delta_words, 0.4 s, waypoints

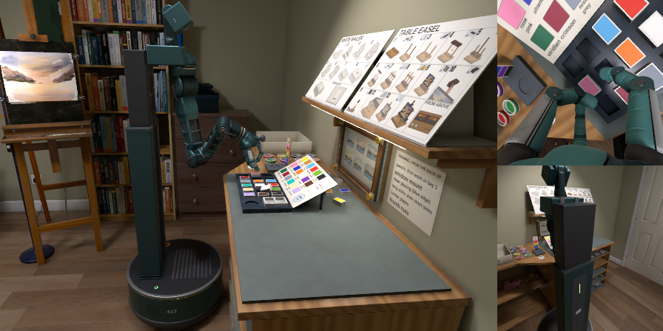R 60 459 1357, 43 90 0, -85 41 -33, 51, tips 0 18 125, 36 21 153, -36 21 153. Base. Camera 1361, 1 32 95, 100 -3 0

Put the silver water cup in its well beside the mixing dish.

R right 4 up 2 near 1 tipnear 2 ccw 1 tipright 1 open 6t500509487i500500500m500500500 B500500500
